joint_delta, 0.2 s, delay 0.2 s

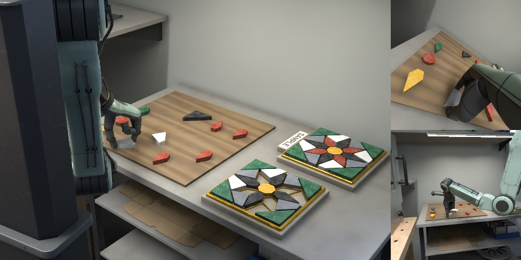R joints -40 6 105 -33 -93 57, 517 229 30, 0 0 -100, 91 -42 0, 31, tips 20 21 148, 19 90 150, 8 52 85, -13 48 75. Torso joints 735. Base. Camera -633 -633 821, 78 41 -47, 47 -88 1

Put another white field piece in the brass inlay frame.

R500503510499489493485t501511499i501489499m500500493r500501496 B500500500
